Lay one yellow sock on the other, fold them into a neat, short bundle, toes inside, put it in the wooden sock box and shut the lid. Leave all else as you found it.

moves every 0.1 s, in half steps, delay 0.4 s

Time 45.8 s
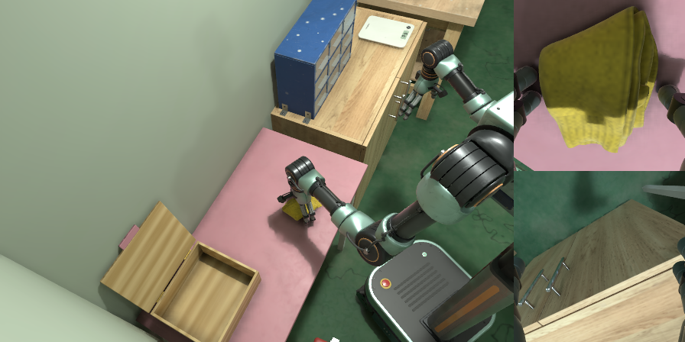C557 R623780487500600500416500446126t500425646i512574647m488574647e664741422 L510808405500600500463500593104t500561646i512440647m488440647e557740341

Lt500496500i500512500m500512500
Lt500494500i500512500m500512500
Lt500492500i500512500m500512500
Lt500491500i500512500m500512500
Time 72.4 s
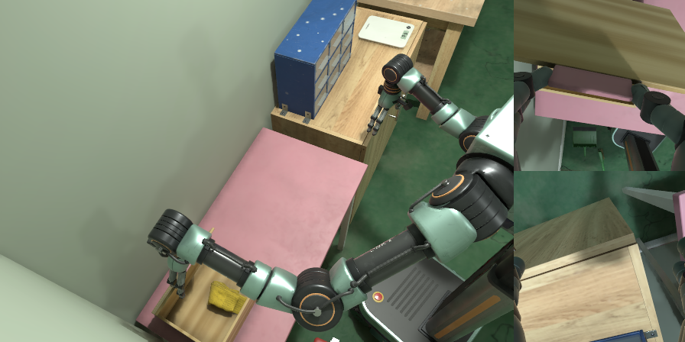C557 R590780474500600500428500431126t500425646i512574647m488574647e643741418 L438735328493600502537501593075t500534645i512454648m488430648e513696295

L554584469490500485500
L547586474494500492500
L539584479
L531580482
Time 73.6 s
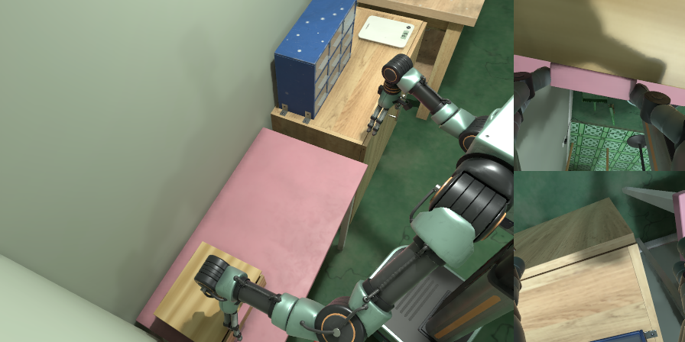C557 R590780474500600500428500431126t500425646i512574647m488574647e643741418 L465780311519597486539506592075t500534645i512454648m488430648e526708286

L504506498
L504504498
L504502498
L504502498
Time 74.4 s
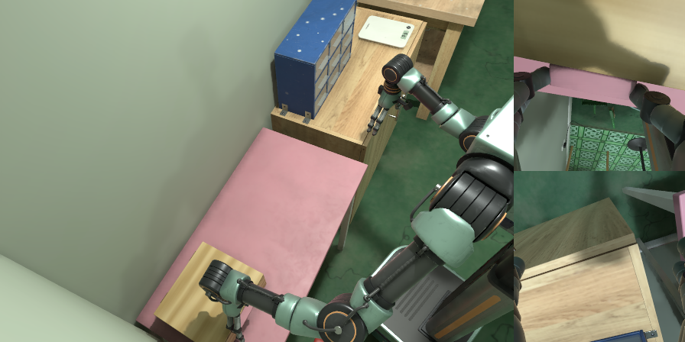C557 R590780474500600500428500431126t500425646i512574647m488574647e643741418 L466786311519597486539506592075t500534645i512453648m488430648e527711288

hold
hold
hold
L505498497t500502500i500511499m500498499
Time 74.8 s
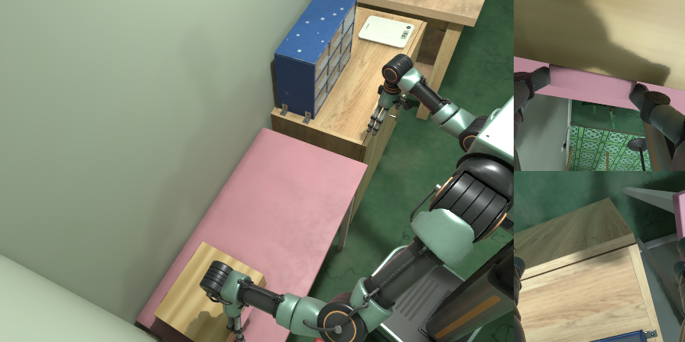C557 R590780474500600500428500431126t500425646i512574647m488574647e643741418 L466788311519597486539506592075t500534645i512453648m488430648e527712289

L509494496t500499500i500500501m500499500
L515482495t500501500i500498500m500499500
L524466495t500501500i500496500
L532442502496500497500t500503500i500496500
L536422514495500494500t500512500i500492500m500499500
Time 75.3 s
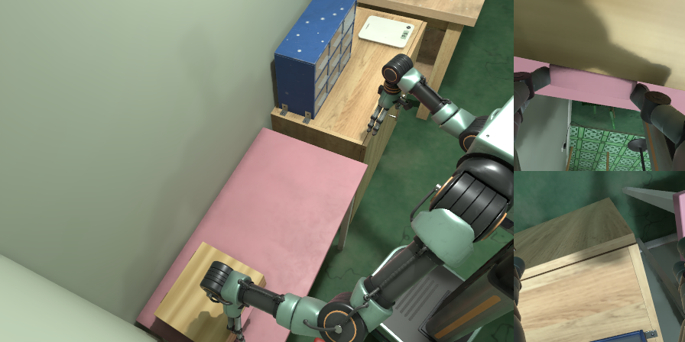C557 R590780474500600500428500431126t500425646i512574647m488574647e643741418 L466788310518597486539506592077t500536645i512454648m488430647e527712289

L537408526494498492500t500521500i500493499m500498499
L537404533491498491500t500519500
L532412533491500491500i500497499m500498499
L524428526495500494500t500505500
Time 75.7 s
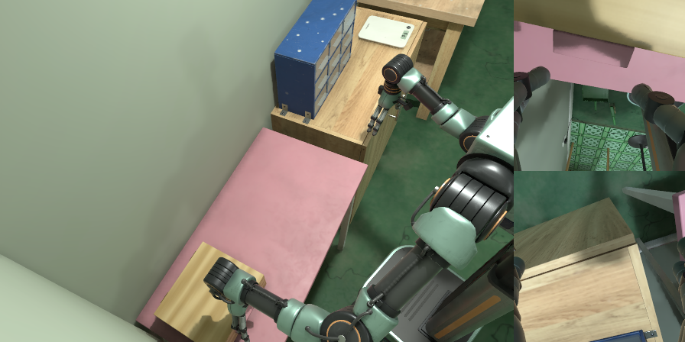C557 R590780474500600500428500431126t500425646i512574647m488574647e643741418 L471780310519597484539507592081t500538645i512449648m488429648e528706282

L515458513m500500499
L508484503499500498500m500502500
Lm500504500
Lm500506500
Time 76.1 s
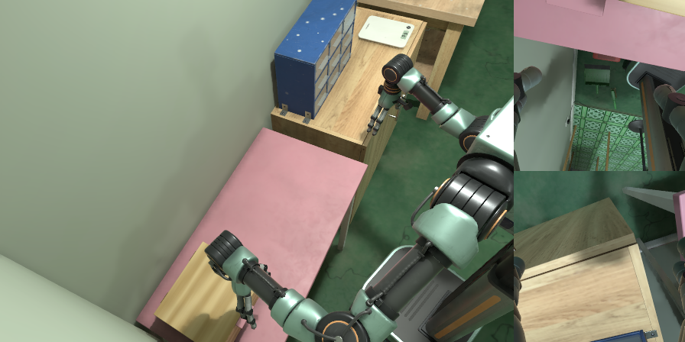C557 R590780474500600500428500431126t500425646i512574647m488574647e643741419 L478761316524595479539510592105t500558646i512443647m488427647e524696278

Lm500507500
Lm500506500
Lm500506500
L503498501m500506500
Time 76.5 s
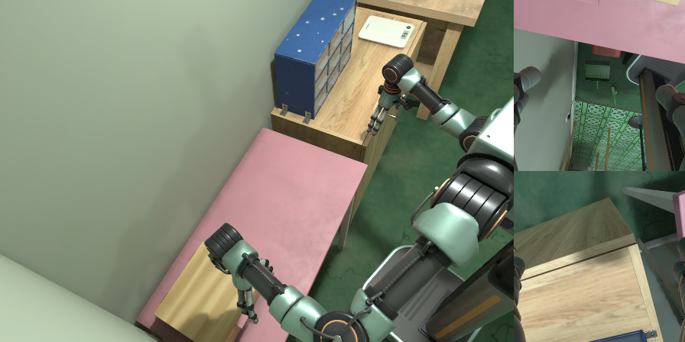C557 R590780474500600500428500431126t500425646i512574647m488574647e643741418 L479758317525594478539511592105t500559646i512443647m488430647e523694278

Lm500505500
hold
hold
hold
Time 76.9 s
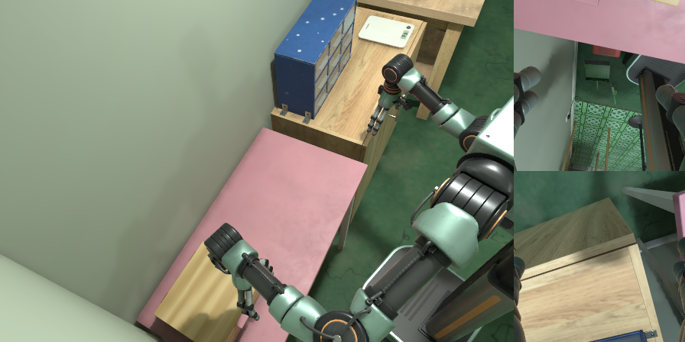C557 R590780474500600500428500431126t500425646i512574647m488574647e643741418 L479758317526594478539511592102t500559646i512443647m488437647e523694278

hold
hold
hold
hold
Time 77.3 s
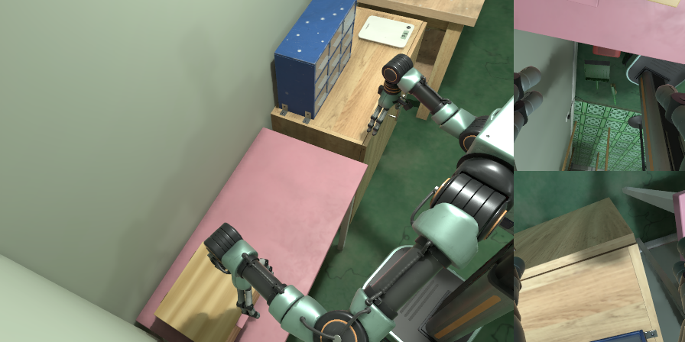C557 R590780474500600500428500431126t500425646i512574647m488574647e643741418 L478758318526594478539511592099t500559646i512443647m488442647e523695278

hold
hold
hold
hold
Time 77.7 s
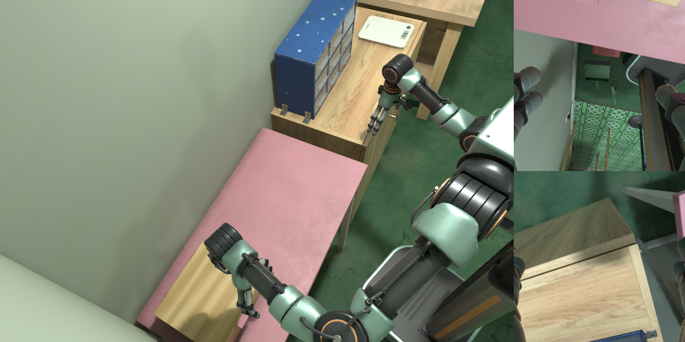C557 R590780474500600500428500431126t500425646i512574647m488574647e643741418 L478758318526594478539511592099t500559646i512443647m488442647e523695278

done
